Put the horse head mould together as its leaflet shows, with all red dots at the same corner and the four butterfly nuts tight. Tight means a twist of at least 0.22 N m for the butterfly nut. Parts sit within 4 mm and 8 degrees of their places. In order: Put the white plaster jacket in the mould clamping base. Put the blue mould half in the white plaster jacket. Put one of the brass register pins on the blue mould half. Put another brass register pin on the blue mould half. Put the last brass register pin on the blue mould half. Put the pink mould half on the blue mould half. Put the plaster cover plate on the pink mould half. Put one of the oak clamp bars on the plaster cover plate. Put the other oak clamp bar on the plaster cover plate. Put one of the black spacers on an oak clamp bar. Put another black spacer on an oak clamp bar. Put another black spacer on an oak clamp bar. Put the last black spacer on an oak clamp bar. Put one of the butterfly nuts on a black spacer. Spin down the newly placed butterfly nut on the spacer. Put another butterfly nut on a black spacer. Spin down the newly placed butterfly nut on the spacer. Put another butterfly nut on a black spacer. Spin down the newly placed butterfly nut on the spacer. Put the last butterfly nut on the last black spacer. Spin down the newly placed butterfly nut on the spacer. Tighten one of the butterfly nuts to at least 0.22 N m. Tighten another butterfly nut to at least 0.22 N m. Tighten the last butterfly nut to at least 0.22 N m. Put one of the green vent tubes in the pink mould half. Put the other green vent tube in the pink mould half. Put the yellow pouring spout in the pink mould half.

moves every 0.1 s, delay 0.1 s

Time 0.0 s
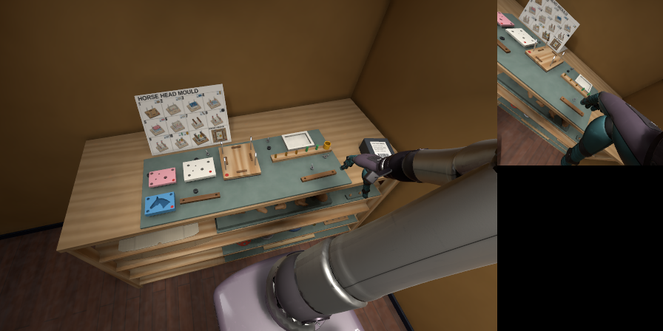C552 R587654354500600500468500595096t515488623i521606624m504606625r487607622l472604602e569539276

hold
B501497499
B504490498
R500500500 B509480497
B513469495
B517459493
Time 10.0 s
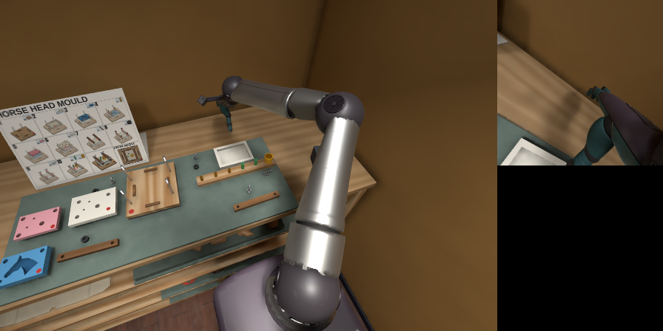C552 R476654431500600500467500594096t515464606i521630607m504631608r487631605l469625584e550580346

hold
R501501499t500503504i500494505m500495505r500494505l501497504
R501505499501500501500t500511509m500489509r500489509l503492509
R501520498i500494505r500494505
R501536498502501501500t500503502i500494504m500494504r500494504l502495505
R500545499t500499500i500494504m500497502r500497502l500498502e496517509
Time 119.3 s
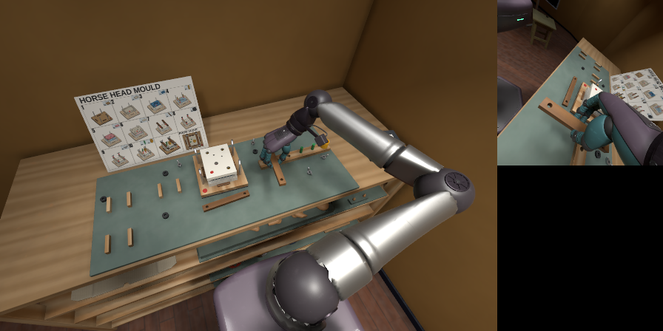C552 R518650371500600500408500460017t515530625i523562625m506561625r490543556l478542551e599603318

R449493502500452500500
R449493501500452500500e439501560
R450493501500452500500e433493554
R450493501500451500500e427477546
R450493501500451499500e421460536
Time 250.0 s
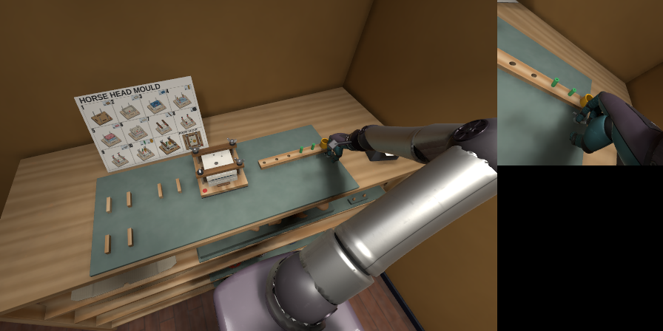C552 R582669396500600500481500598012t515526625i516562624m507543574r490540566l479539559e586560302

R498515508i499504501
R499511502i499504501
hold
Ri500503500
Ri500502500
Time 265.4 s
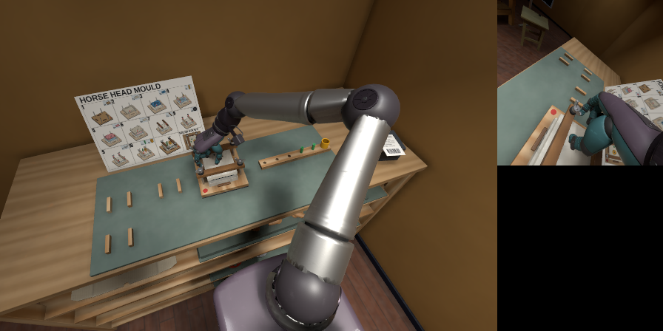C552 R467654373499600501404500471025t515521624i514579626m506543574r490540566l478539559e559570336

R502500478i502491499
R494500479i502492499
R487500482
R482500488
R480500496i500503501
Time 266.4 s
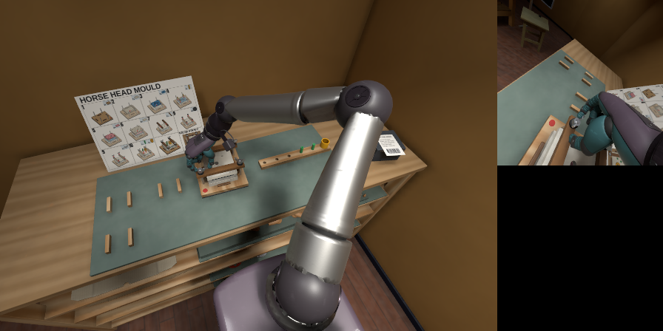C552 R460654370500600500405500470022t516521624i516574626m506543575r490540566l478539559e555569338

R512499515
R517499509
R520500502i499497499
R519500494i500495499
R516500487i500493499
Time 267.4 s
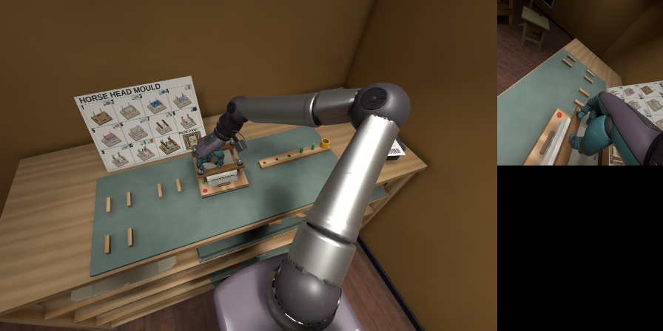C552 R467654367500600501404500471019t515521624i515567624m506543574r490540566l478539559e560567333

R480500495i500502501
R482500501i500505501
R486500506i499507502
R491500508i499509502
R495500508i498509502
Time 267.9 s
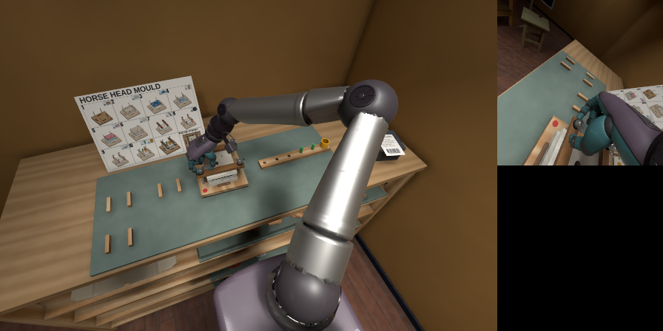C552 R461654367500600500405500470019t516521624i516567625m506543574r490540566l478539559e556567336

R498500506i498508501
hold
hold
hold
hold
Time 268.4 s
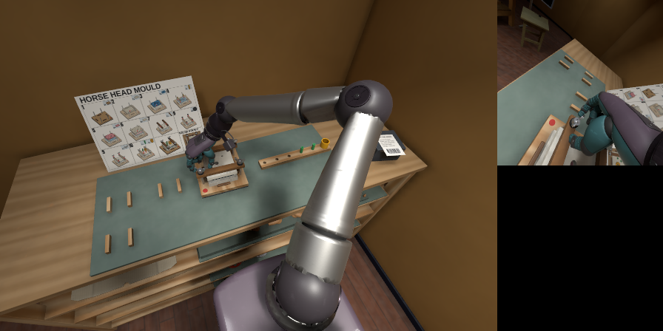C552 R460654368500600500405500470023t516521624i515575626m506543575r490540566l478539559e555568337

R500491500t500505500i500493499
R500482500500499500500i500492499
R499474499500493500500
R499473498500484500500t500504500i500494499
R497480497500475500500i500501500
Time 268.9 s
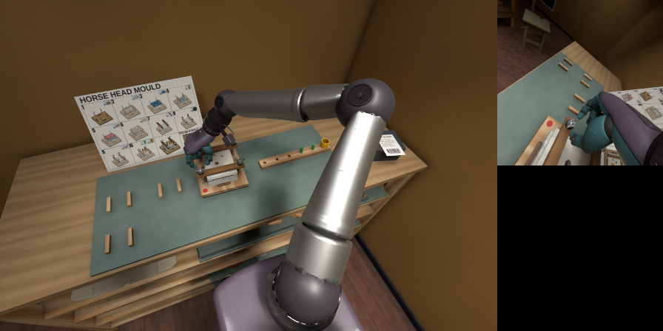C552 R460649369500600500406500467015t516526624i515568625m506543574r490540566l478539559e555567336

R496489496500469500500t500503500
R495500497500469499500t500501500i500501500
R496508497499473499500t499502499i500495499m500500498r500500499l501500499e482525521
R498514498500482499500t499502500i499496500m500501500r500500501l501500500
R499515498
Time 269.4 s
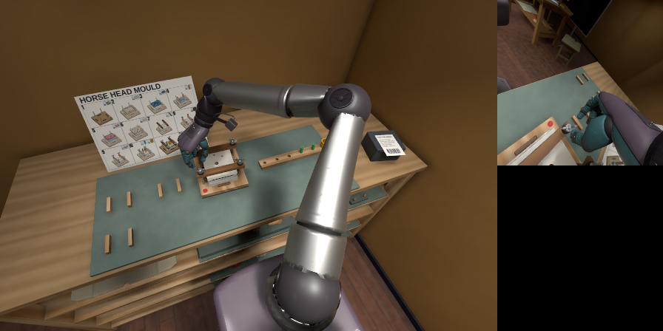C552 R458647368500600500427500432011t515529624i515567625m506543574r490540565l479539559e549573342

R500511498500497500500i500497501m500500501r500500501
Rt500501500i500498500
R501502499t501504499i501495499m500500498r500500498l500500498
Rt500502499m500500499r500500499l500499500
Rt500499500i500499500m500500501r500500501
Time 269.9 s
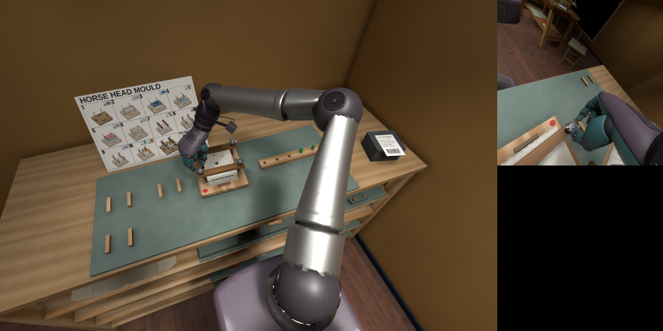C552 R458650367500600500430500428006t515532624i515562625m506544573r490540565l479539559e548577345

Rt500498501m500500501r500500501l500500501
Re504508503
Re509520507
Re513533511
Re514541512
Re513546512
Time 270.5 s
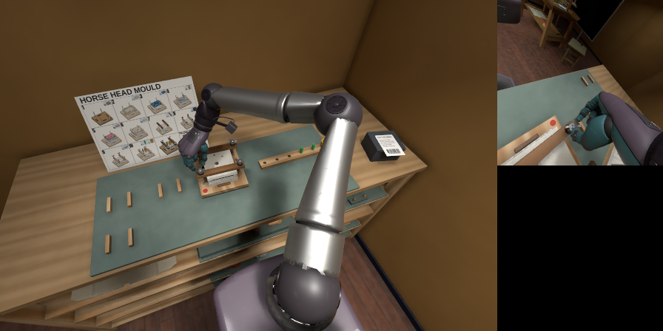C552 R458651367500600500430500428007t515531625i515563625m506544574r490540566l479539559e550582347

Re510548511
Re506549510
Re503546508
hold
hold
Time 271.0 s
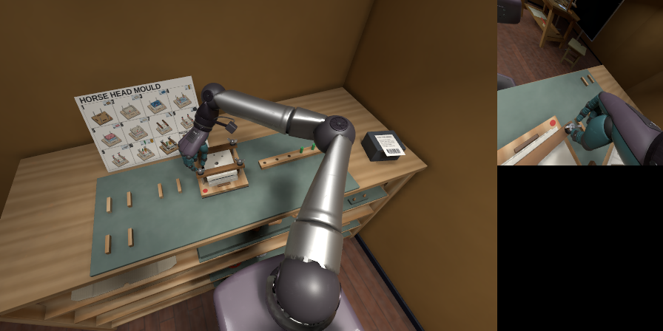C552 R458650367500600500430500428007t515531625i515563625m506544574r490540566l479539559e554605352

hold
hold
R500507499
R500514499500504500500e503509500
R500515499500522500500e520503493
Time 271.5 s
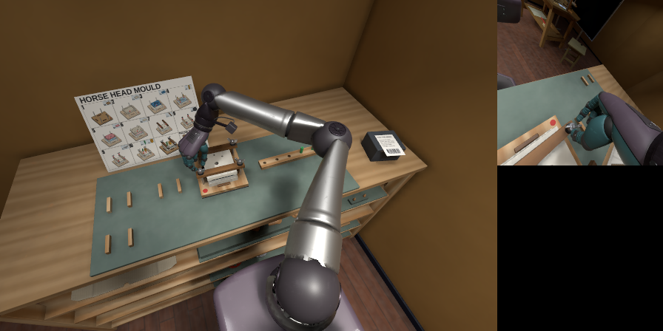C552 R458652367500600500430500429007t515531625i515563625m506544574r490540566l479539559e554606352

R501509499501543500500e537490484
R502502499501559500500e544469476
R501499498501565501500
R500498499500562502500e522434470
R500498499500557502500e503423470
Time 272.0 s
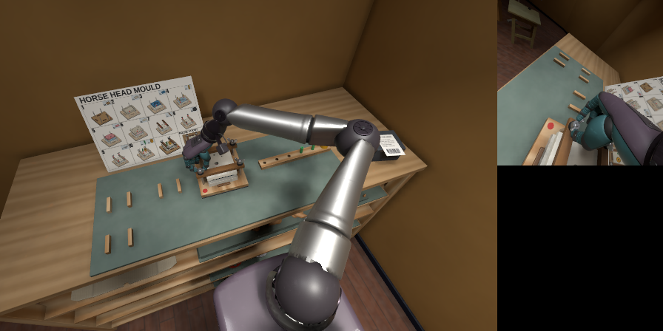C552 R458655367502600500401502488008t515530625i515563625m506544574r490540566l479539559e566598346

R500499499500551502500
R500499499501547501500e464411466
R500499498501543500500
R500499498501542500500e432418456
R501499499500542501500t501502499
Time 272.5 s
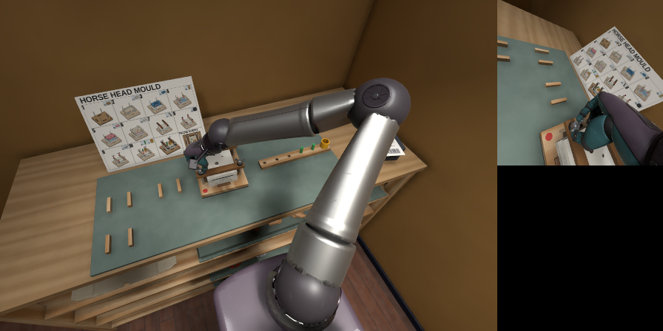C552 R458655367501600500417501556008t514530625i516563625m506544574r490540566l479539559e559564333

R501498499500543501500i499500500
R501497500501545501500
R500497500501552500500
R500498501501559500500t503501500
R501498500501565500500t503502500e452507512
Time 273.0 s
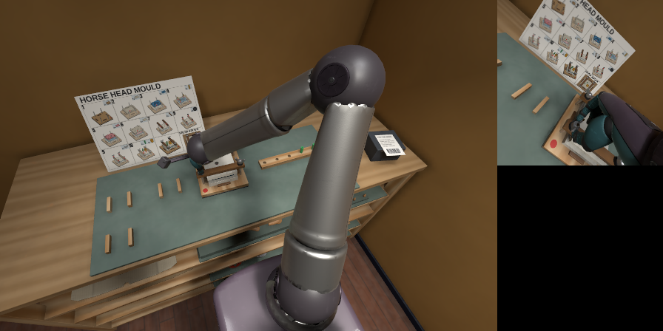C552 R458655368500600499478501598009t513530624i515563625m506544574r490540566l479539559e531545321

R501498500501567500500
R501498499500568500500
R501499498500566500500t504504500e455523520
R501499497500549499500t505505499
Rt506506499
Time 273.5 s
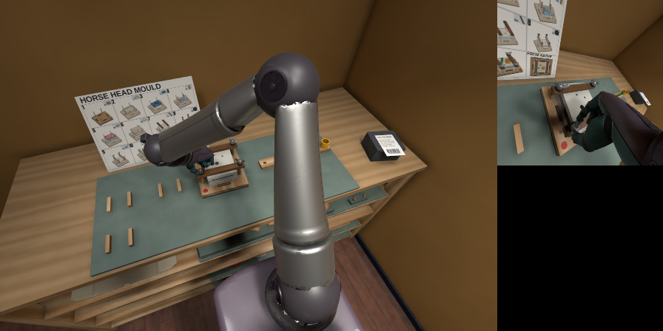C552 R459655368500600501565500576010t512529625i515564626m506544574r490540566l479539559e513552327

R501499498t507506499
R501499499499503500500
R501499499t508505499i500498499
Rt507505499i500497499
R501499499500505500500
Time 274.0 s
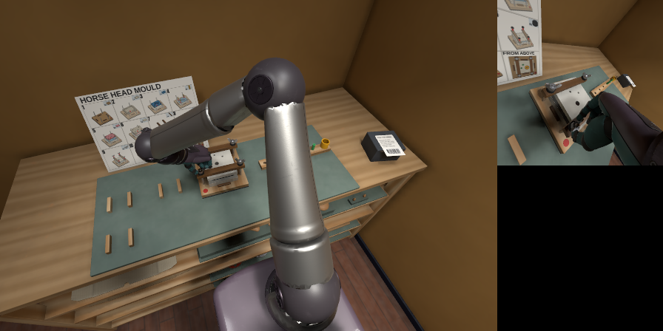C552 R458655367501600500571500570009t514530624i515564625m506544574r490540566l479539559e511553328

R502499500500515500500t507506499
R502500500500525500500
R503500500500532501500t508506499i500496500e487515510
R502500499500529500500i499496500
R502499499500519500500
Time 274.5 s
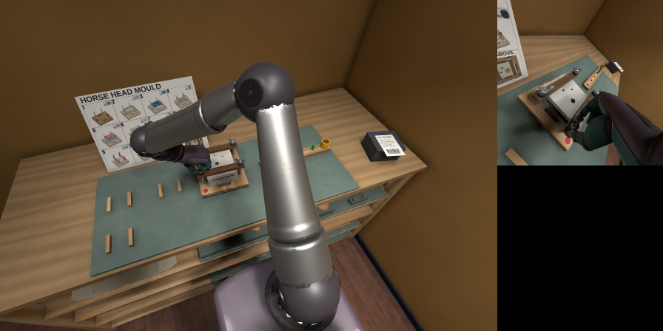C552 R459655367500600500588500548009t514530625i516564626m506544574r490540566l479539559e508556330

hold
Rt508507498
hold
Ri500497498
Rt508508498
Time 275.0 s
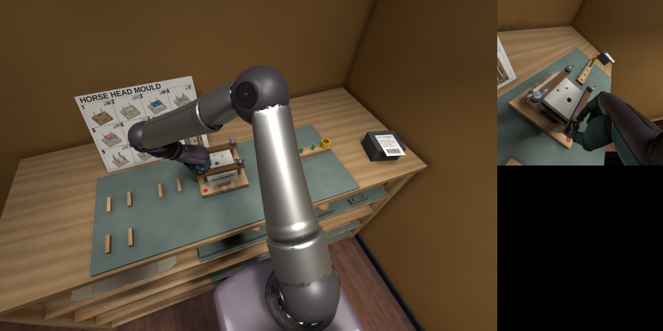C552 R459655367500600500592500538009t515530625i515563626m506544574r490540566l479539559e506558331

R501499500500500500500
R501492500500494500500
R500485499500485500500i500496499
R500483500500468501500t503506499i500497499e519480486
R500488500500452501500t500505499i500497499m500500498r500500498l500500498e529476483
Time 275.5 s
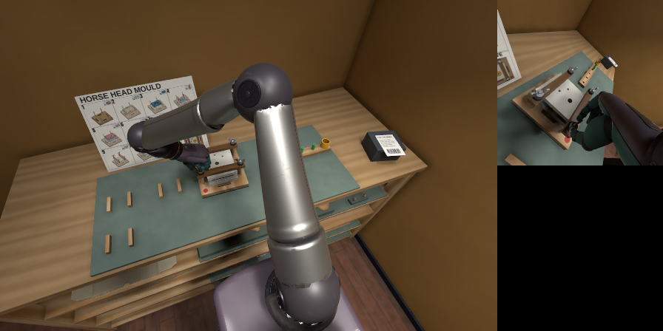C552 R459653367501600500588500548006t517532624i515562625m506544574r490540566l479539559e507556330

R501495500500440501500t497497501i500502501m499500500r499500500l501500500e538476482
R501499499500435500500m500500501r500500501l500500501e542477480
R501499498500433500500t498496501r500500501l500500501
R501500498500433500500e548484481
R501500498500433501500
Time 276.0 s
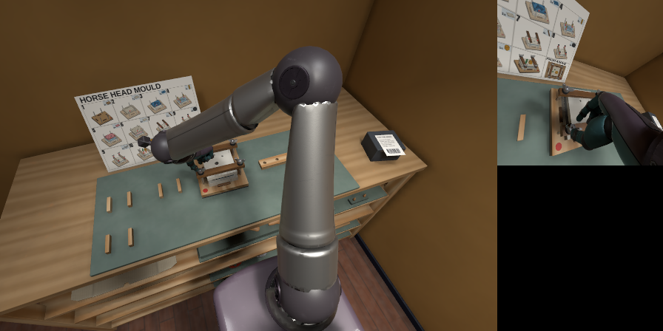C552 R458650368501600499510501599007t515531625i516563625m506544574r490540566l478539560e526545321

R501500498500434501500e553498493
R502499498500440501500
R501499498500447501500e554521515
R501499499500453501500e559537527
R500499500500455502500
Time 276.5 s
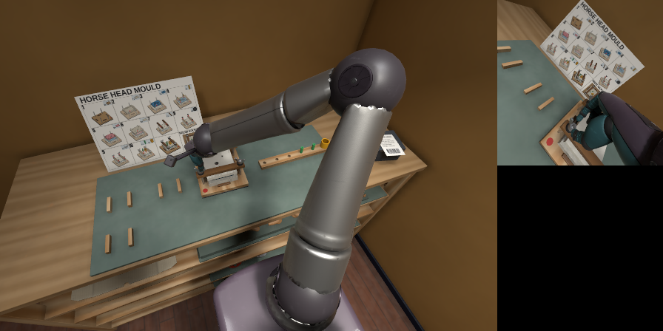C552 R458651367502600500432502573007t515531625i516563626m507544575r490540566l478539560e547550323

R501498501500456502500e564572540
R501498500500455502500
R501499500500452501500
R501499500500447501500e524592537
R500500499500442501500e502587536
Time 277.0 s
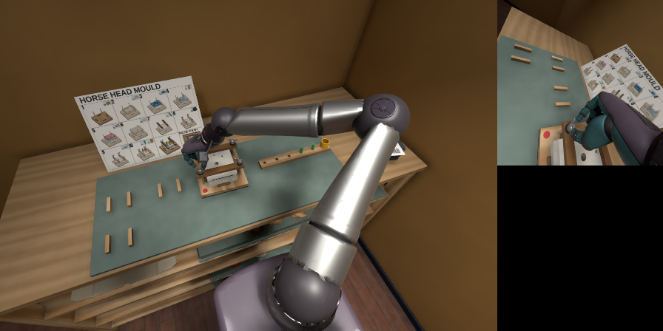C552 R458651367501600500403501523007t515531625i516563626m507544575r490540566l478539560e566575336

R500500499500437500500
R500500498500434500500e462556532
R500499498500433500500
R500504498499444500500
R500512499499465500500
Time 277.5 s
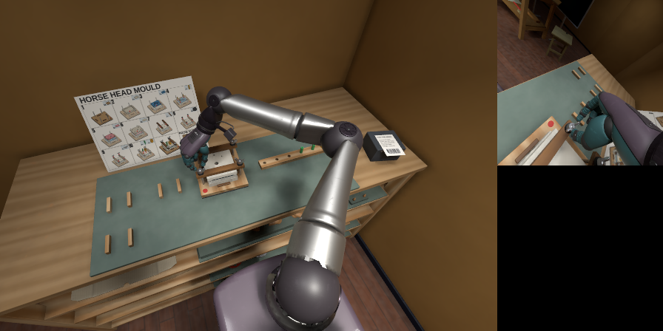C552 R458651367499600500428500431007t515531625i516563626m507544575r490540566l478539560e556605351

R500515499500494499500e492511504
R501511499500522499500e518501494
R501504499501542499500e535490486
R501500499501551500500e542478480
R500499499500554500500
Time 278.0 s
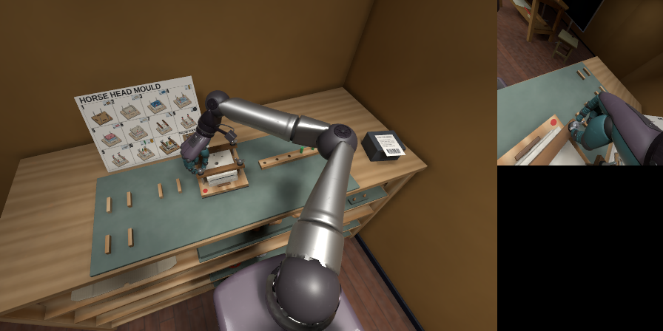C552 R458655367501600500417501445007t515531625i516563626m507544575r490540566l478539560e558607351

R500499499500555501500e528454476
R500499499500546501500i499499500
R501499500501529502500t506501500
hold
Rt509502499
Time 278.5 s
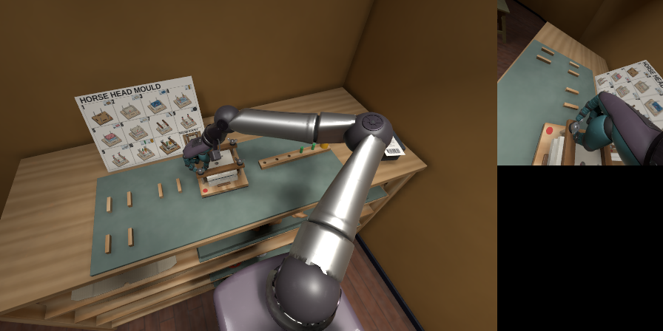C552 R458655367500600500400500504009t509529624i516563626m507544575r490540566l478539560e568591342

R501499500500501500500t509503499i498499499
Rt510503499
Rt511503500
Rt511503500
R500499500501502500500t512503500
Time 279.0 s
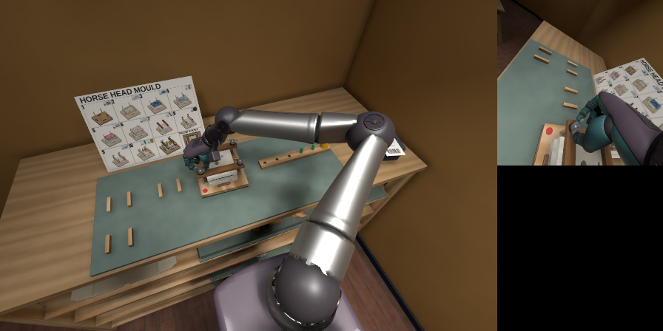C552 R458655367500600500400500506009t512530624i515563625m507544575r490540566l478539560e569590342

R500499500501509500500
R500499500500516500500t512504500
R501498499500522500500e493462487
R501498499500523500500
R501499499500517500500t511505499
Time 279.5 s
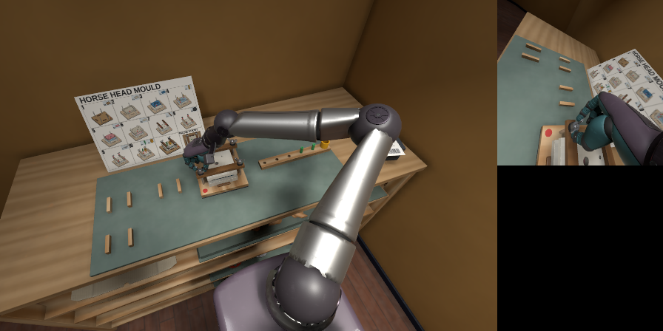C552 R458655367500600500403500526009t514530625i515563625m507544575r490540566l478539560e567579338

R501499499500510500500t512505499
hold
Ri498498500
Rt512505499
hold
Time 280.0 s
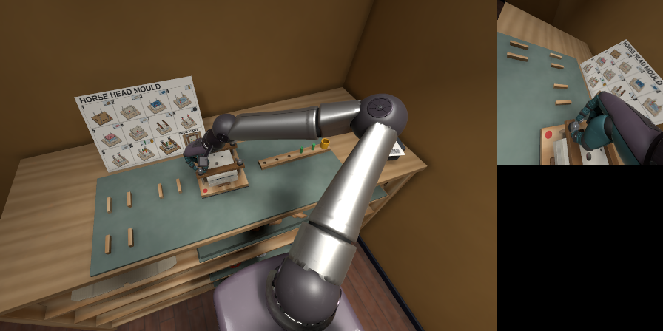C552 R458655367500600500406500533008t514530625i515563626m507544575r490540566l478539560e565575337

Rt513506498
R500499499500507500500
R500499500500517500500e481465486
R500499499501527500500e465446477
R501499499501532500500t513506499i499498499
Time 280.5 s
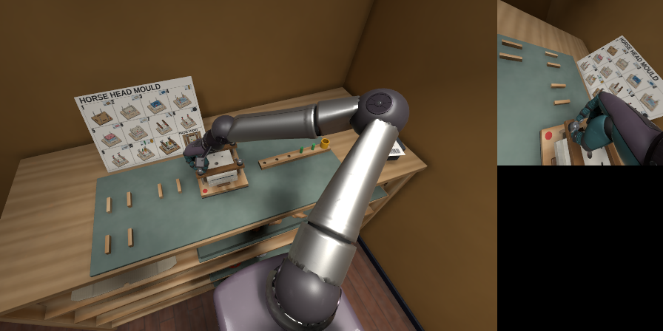C552 R458655367500600499410500543008t514530624i515563626m507544575r490540566l478539560e563571335

R501499499501528500500
R501499499500519500500t514507499
Rt514507498i499497499
hold
Rt514507498
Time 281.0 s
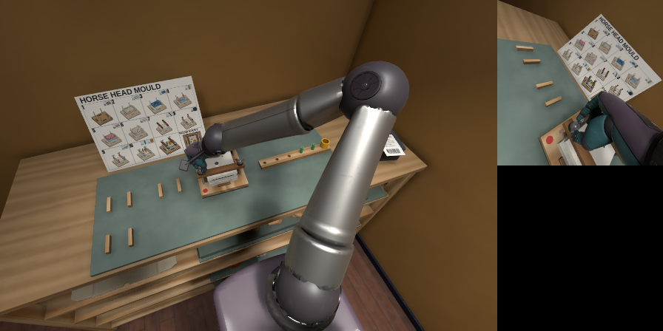C552 R458655367500600500426500567008t514530625i515563626m507544575r490540566l478539560e550554327

hold
R500499499500503500500
R501499499500513500500t515507498
R501499499500524500500
R501499499500532500500t515508498e467482489
R500498500501534500500
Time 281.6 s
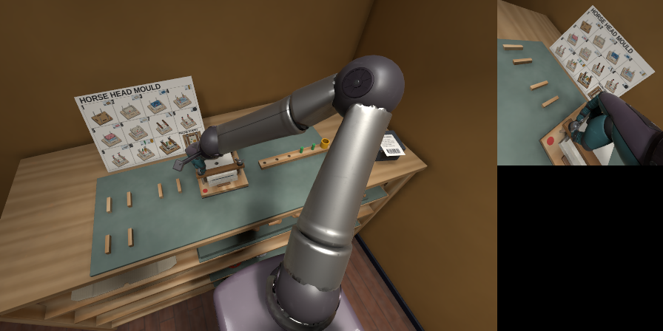C552 R458655367500600499440501580008t513530624i515564626m507544575r490540566l478539560e543549324

R501498500501526500500
Rt519508498i498496499
hold
Rt522509497
Rt523509497
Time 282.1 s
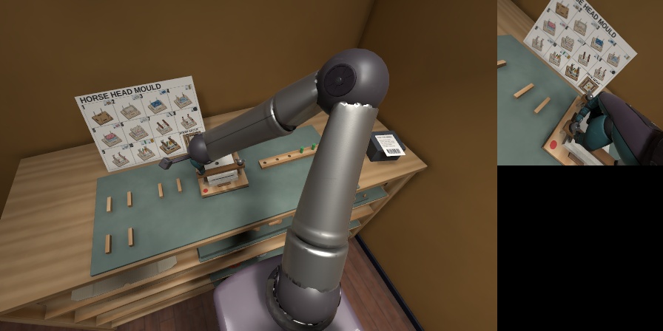C552 R458655367500600500458500591008t508530624i517563626m507544575r490540566l478539560e538547323

Rt524510497
R502499500500506500500t525510497
R502499500500512500500t526510497
R502499500500514500500t527511496i497497498
hold
Rt528512497
Rt530512497i496497499
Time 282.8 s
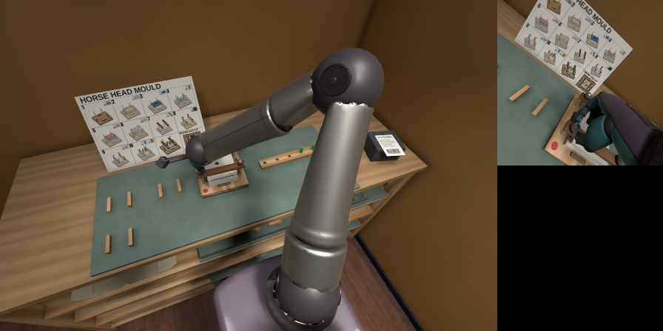C552 R458655367499600500466500594008t506530623i517562625m506544575r490540566l478539560e536547323

hold
Ri495497499
R503499500500502499500t530512496i495497499
R503499500500488499500t530513496e512503501
R503499500500471499500i494497499
R504499500500461499500
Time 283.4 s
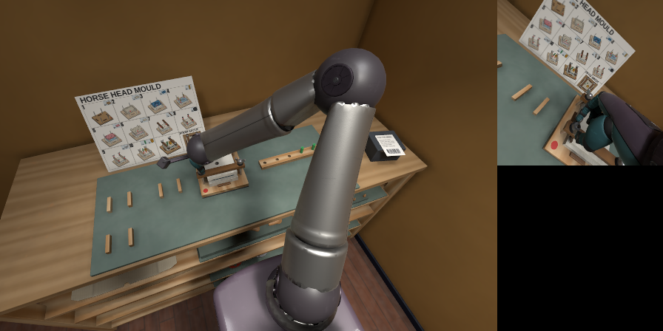C552 R458655367500600499458500591008t507531624i516563625m507544575r490540566l478539560e538547323

R503499500500460500500t529514495e543525516
R501499500501462500500
R500490500501472501500e545537519
R499478499i496495498
R499459499500494501500t517511494i496494498
